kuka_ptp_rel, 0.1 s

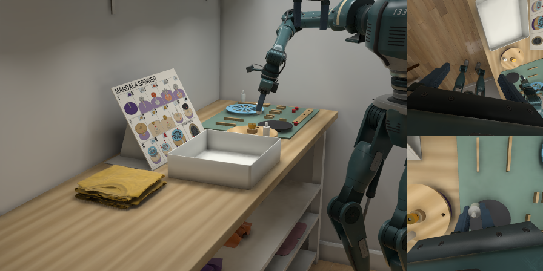R joints 41 84 -70 122 -127 68 90, 350 -407 102, 20 -19 -96, -68 -73 0, 23. L joints 128 9 -110 62 -51 97 -132, 507 51 477, 0 0 -100, 0 -100 0, 110. Torso joints 446. Base. Camera 1766 1499 668, -50 -82 -28, -86 52 0

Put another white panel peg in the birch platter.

R: PTP_REL {A1 3.51, A2 -3.98, A3 -2.68, A4 -1.14, A5 -0.51, A6 1.94, A7 0.42}
R: GRIP(0.0)
L: PTP_REL {A1 -0.02, A2 0.03, A3 -0.02, A4 0.10, A5 -0.02, A6 -0.07, A7 0.04}
